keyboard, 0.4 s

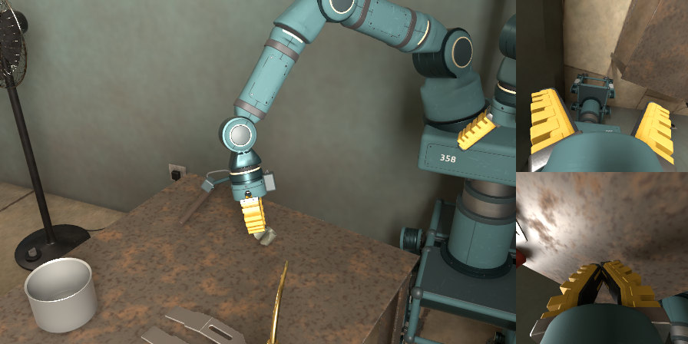R -14 679 919, 19 92 -35, 5 34 94, 0. L 402 447 796, 0 100 0, -92 0 39, 87. Camera 750, -1 51 86, 100 2 0

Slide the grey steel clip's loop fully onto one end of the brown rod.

R> a54 r2 w25 i1 q22 j23
